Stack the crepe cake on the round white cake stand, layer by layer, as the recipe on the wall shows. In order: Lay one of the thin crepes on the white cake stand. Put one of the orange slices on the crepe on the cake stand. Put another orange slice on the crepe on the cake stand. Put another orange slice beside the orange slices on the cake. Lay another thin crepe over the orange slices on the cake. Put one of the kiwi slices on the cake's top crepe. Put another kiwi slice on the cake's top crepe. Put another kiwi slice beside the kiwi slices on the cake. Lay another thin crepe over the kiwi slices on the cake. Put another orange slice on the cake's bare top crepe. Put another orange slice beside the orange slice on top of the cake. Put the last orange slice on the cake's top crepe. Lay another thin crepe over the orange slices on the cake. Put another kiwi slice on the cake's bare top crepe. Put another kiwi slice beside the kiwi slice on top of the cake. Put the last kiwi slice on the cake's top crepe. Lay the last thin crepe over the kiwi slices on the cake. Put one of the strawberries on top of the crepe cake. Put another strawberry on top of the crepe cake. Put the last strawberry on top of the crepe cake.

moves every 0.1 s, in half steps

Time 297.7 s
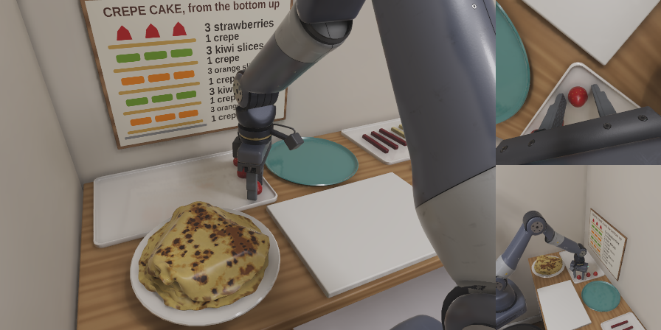C533 R502610391500600500476500403046e530493335

R502500500500500500496
R502498500
R502498500500500500497
hold
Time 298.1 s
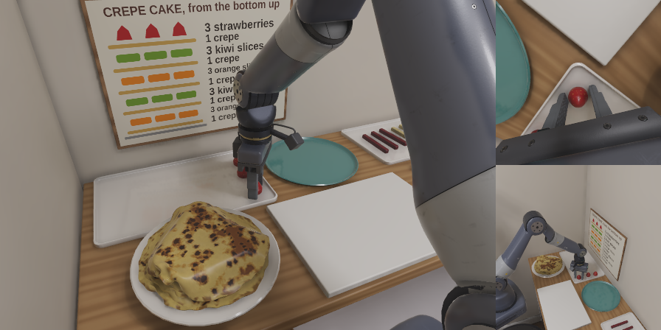C533 R502610391500600500476500403039e530493335

R500498498500500500497
hold
R502498498502500500497
hold
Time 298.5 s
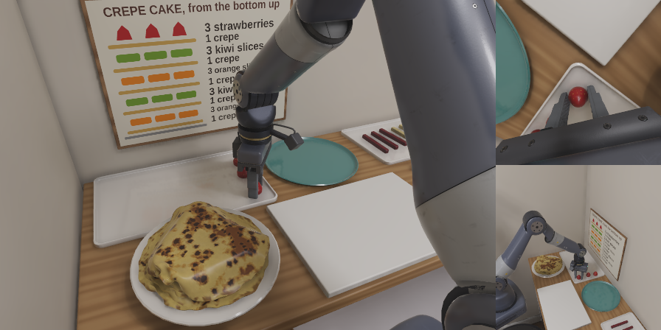C533 R502610390500600500476500403033e530492335

R500500500500500500497
R500500500
hold
R502496500
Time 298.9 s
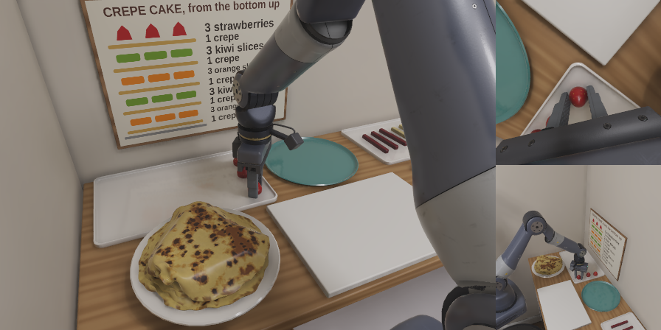C533 R502610391500600500476500403031e530492335

R502484500500500500497
R502468500500500500496
R500452498500500500508
R500448498
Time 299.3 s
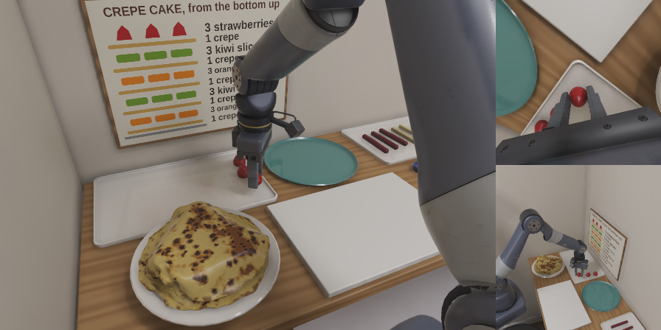C533 R502602391500600500476500403029e531490332

R502466498
hold
hold
hold
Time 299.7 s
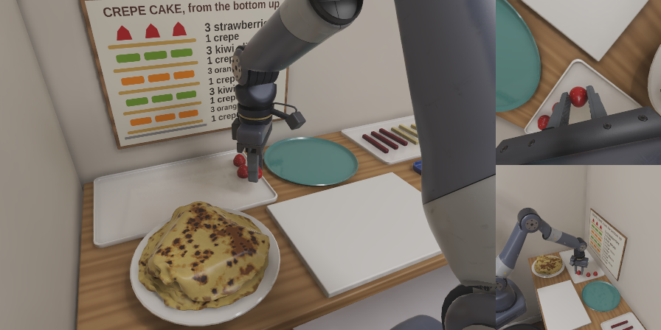C533 R502599390500600500476500403030e532488330

hold
hold
R493486481
R485472462
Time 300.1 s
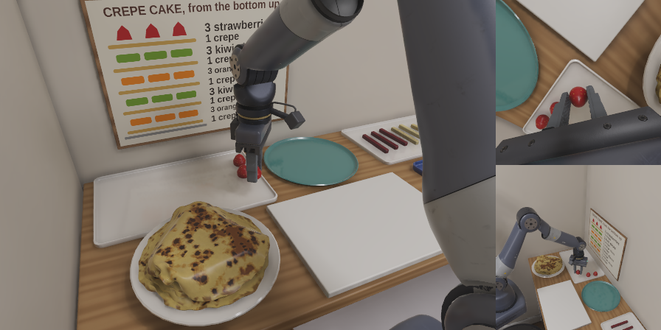C533 R502598389500600500476500403030e532487329

R476456443
R473450433
R469446425
R467450424
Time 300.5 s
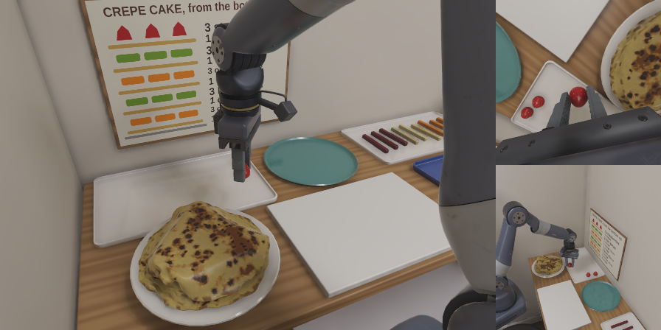C533 R495586373500600501476501403030e534480317

R467464420
R464480416
R464490414
R464496412
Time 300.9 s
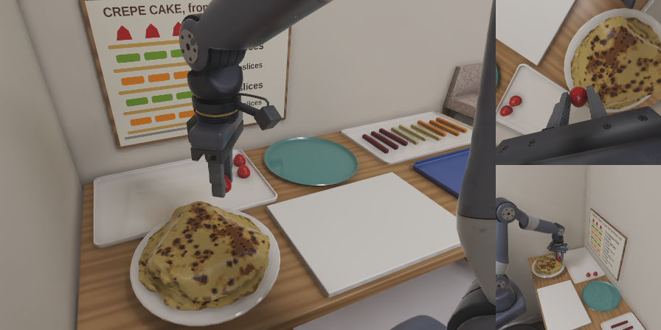C533 R487582354500600500476501403030e535475305

R463500410
R461500410
R462500414
R464504418
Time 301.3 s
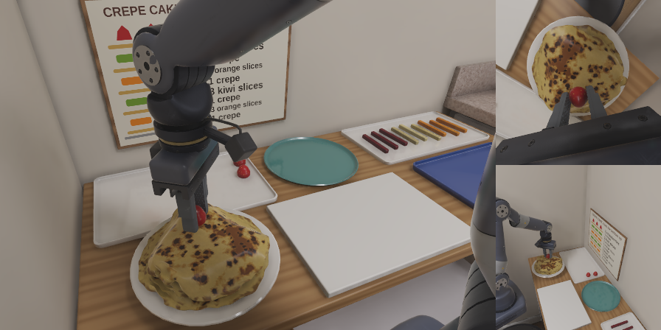C533 R479583335500600500476501403030e535474297

R475518439
R485530462
R494528483
R497518494500500500514
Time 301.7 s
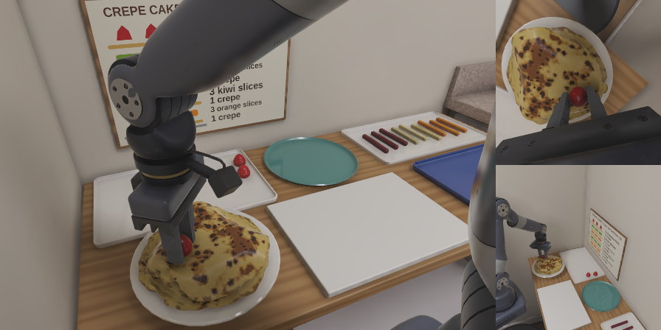C533 R475588327500600500476500403031e532474295

R500510500
hold
hold
hold
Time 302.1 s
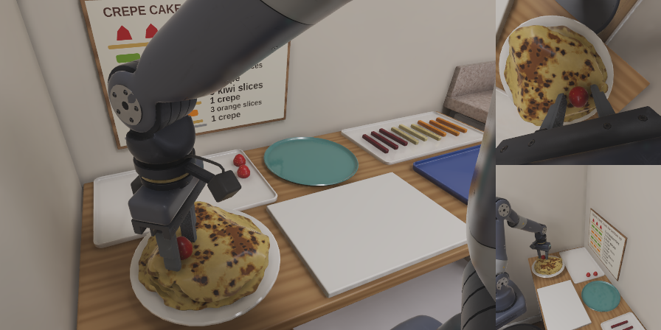C533 R475589327500600500476500403044e531474296

hold
hold
hold
R504500501
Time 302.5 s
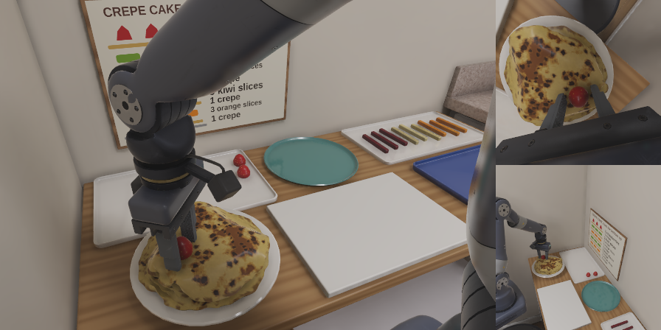C533 R475589327500600500476500403044e531474296

hold
hold
hold
hold
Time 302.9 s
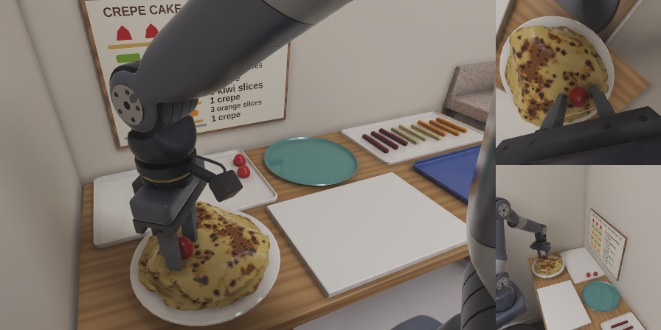C533 R476589327500600500476500403044e531474296

hold
hold
hold
hold
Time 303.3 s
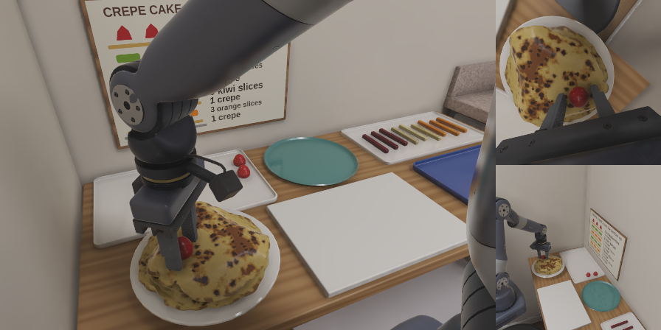C533 R476589327500600500476500403044e531474296

hold
hold
hold
hold
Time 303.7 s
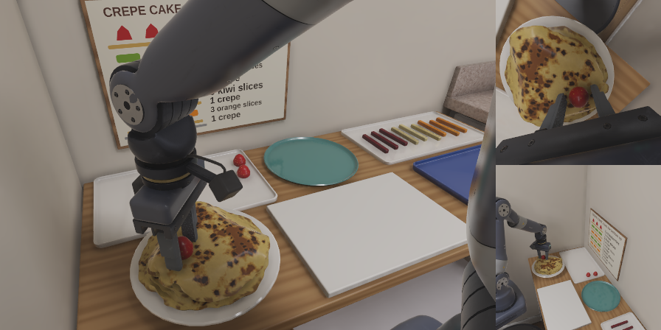C533 R476589327500600500476500403044e531474296

R502474502
R503448510500500502503
R511446539
R520460572500500500500
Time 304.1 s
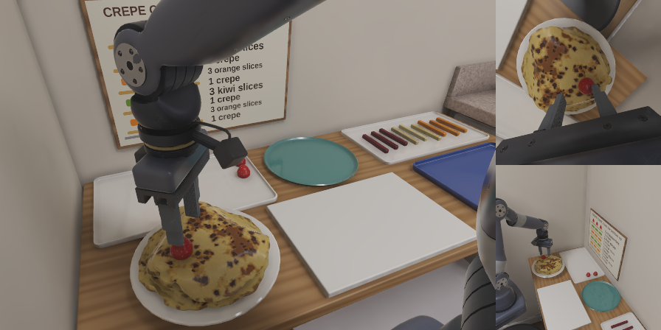C533 R477580333499600500476500403047e536473294

R527484593
R528502601
R529510605
R529514605
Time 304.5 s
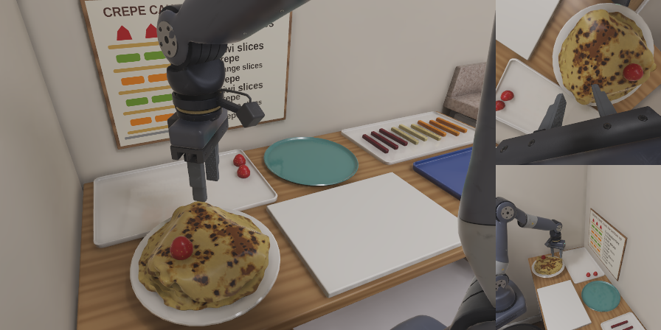C533 R483580355500600500476500403047e534475303

R531518605
R530520603
R528526601
R528532601
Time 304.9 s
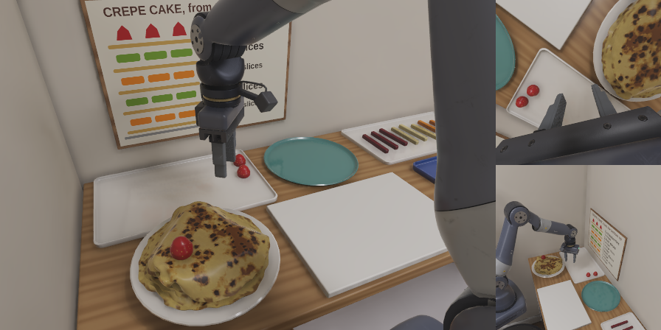C533 R488584375500600500476500403047e531481317

R528536599502502500500
R525538595
R525538591
R523534582
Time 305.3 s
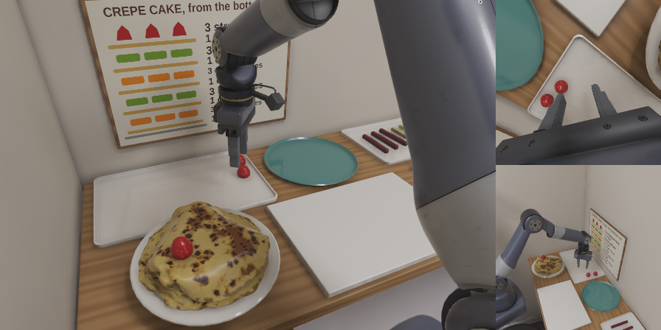C533 R494594399500600500475500403047e529491332

R519530562
R512526541
R505516522
hold
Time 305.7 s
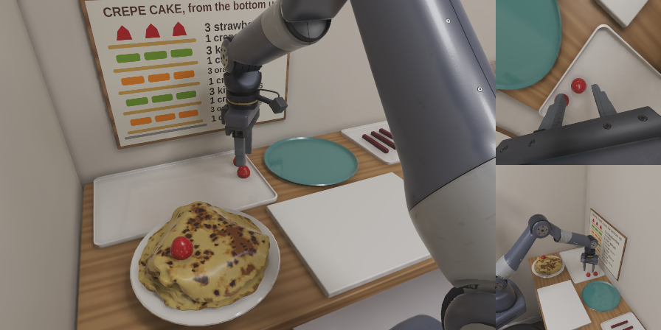C533 R496598407500600500475500403047e528498340

hold
R502498498500500500500
hold
R502500498
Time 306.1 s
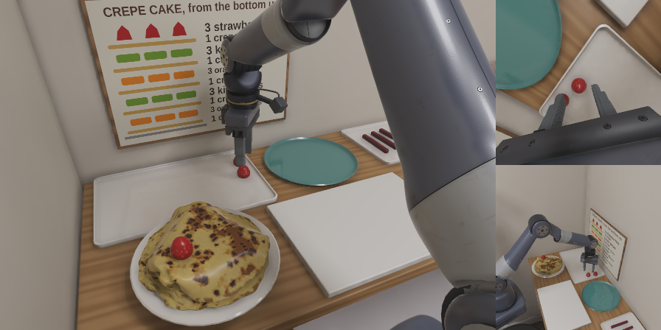C533 R496598407500600500475500403047e528498340

R502512498
R502526498
R500540498
R500546498
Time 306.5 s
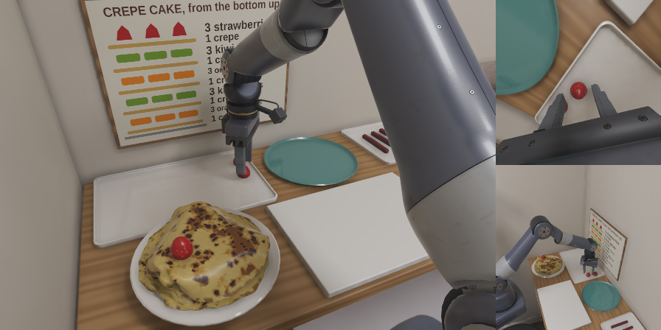C533 R496604407500600500475500403047e527500342

R502536500
R502522500
R502508498
hold
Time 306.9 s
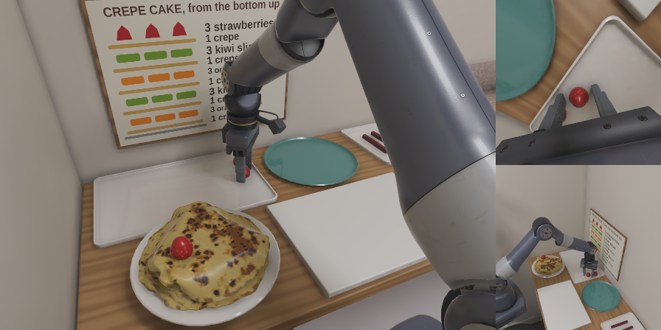C533 R496610407500600500475500403047e527502344

hold
R502498500500500500497
R502498500500500500496
R502498498500500500497
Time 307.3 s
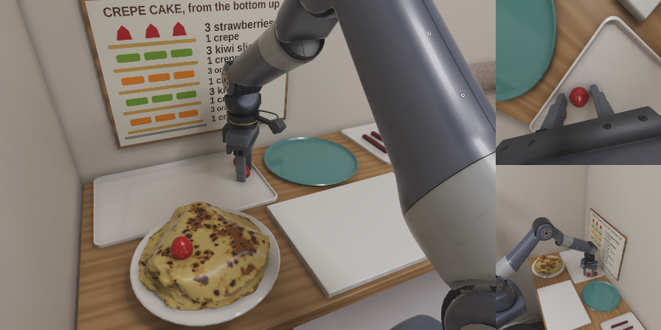C533 R496610407500600500475500403041e527502344

hold
R500498498500500500497
hold
R502500500500500500497
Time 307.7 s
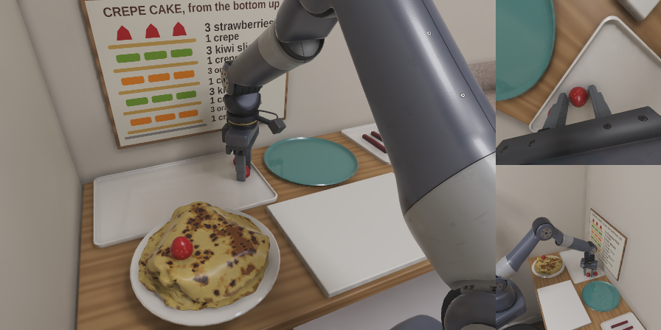C533 R496610407500600500475500403035e526502344

hold
R502498500500500502497
hold
R502498498500500500497
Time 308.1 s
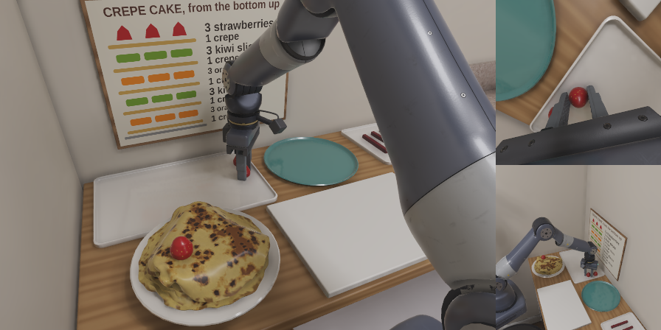C533 R496610407500600500475500403031e527502344

hold
R500496498
R502482498
R502466500
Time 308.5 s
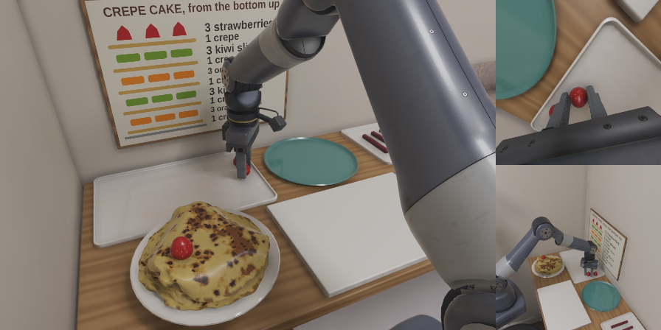C533 R496607407500600500475500403030e527502344

R502454500
R500448500
R502466498
R502486498
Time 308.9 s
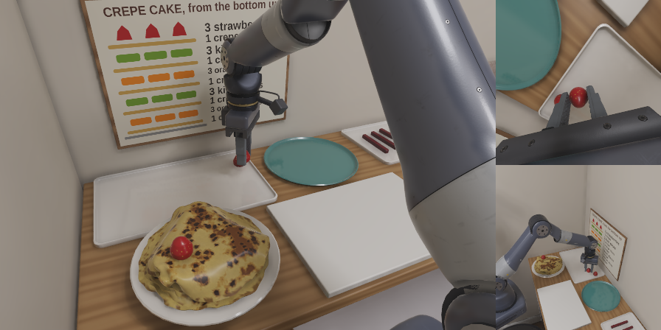C533 R496599407500600500475500403030e528498341

hold
hold
hold
hold
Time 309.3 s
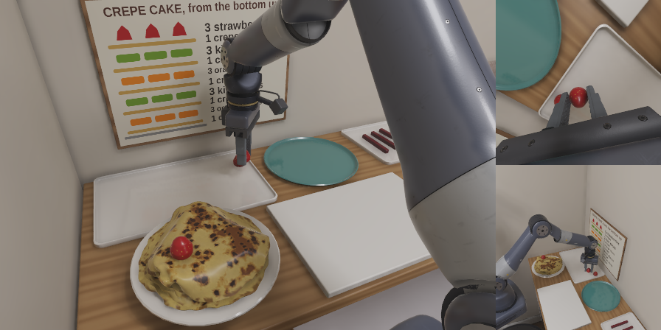C533 R496599407500600500475500403030e528498341

hold
R500500498
hold
hold
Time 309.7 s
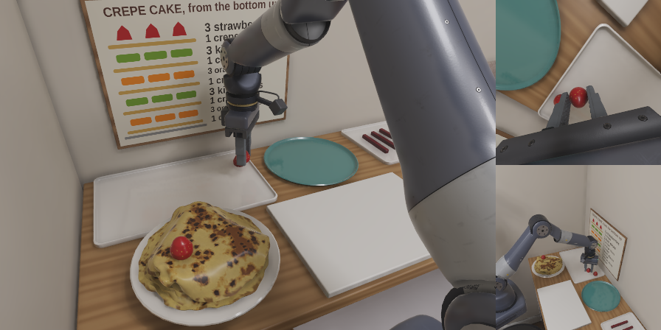C533 R496599407500600500475500403030e528498341

R502498498
hold
R500492488
R499482466
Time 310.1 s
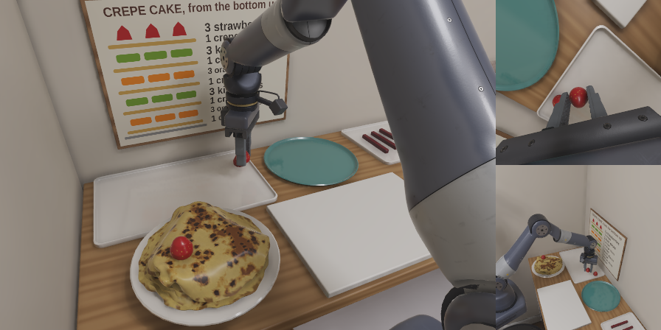C533 R496598405500600500475500403030e528497340

R500472441
R499464421
R498462411
R497462407
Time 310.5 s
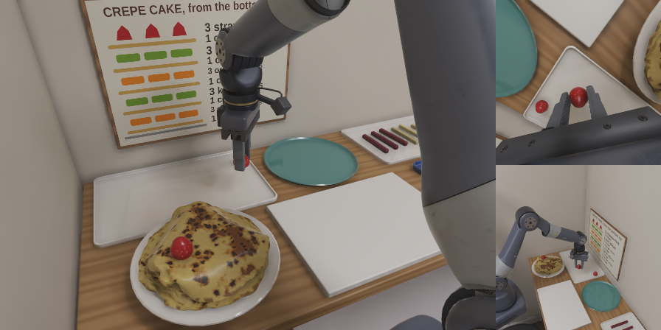C533 R495592390500600500475500403030e531487328

R497462406
R497460406
R499466405
R499476403
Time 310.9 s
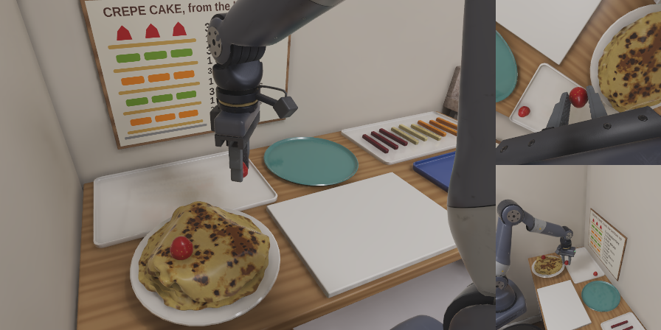C533 R495584370500600501475500403030e535478312

R498486401
R496494400
R496500400
R498502401
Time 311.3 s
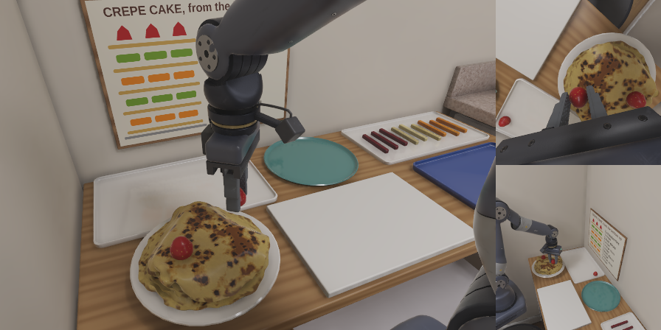C533 R494582348500600500475500403030e541473298

R499510417
R500524441
R500530468
R500524488
